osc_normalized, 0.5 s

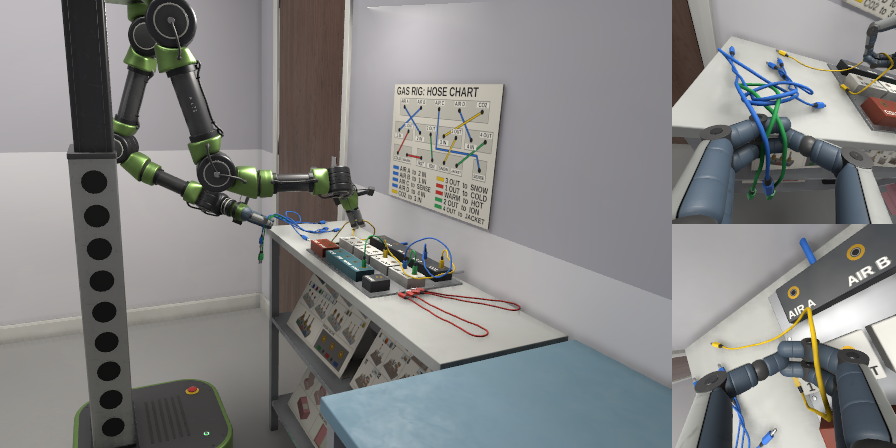R 647 -179 929, 49 21 -85, -30 -87 -39, 0, tips 0 -4 129, 12 3 130, -12 2 131. L 427 39 890, 90 -17 -40, -10 -98 19, 0, tips 0 4 129, 12 -2 131, -12 -3 130. Base. Camera -108 -1627 1334, 41 88 -24, 91 -41 3

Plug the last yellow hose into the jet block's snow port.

[0.000, 0.000, 0.000, 0.000, 0.000, 0.000, 0.99, 0.000, 0.000, 0.000, 0.000, 0.000, 0.000, 0.000, 0.000, 0.000, 0.000, 0.000, 0.000, 0.000, 0.000, 0.000, 1.00, 0.000, 0.000, 0.000, 0.000, 0.000, 0.000, 0.000, 0.000, 0.000, 0.000, 0.000, 0.000]
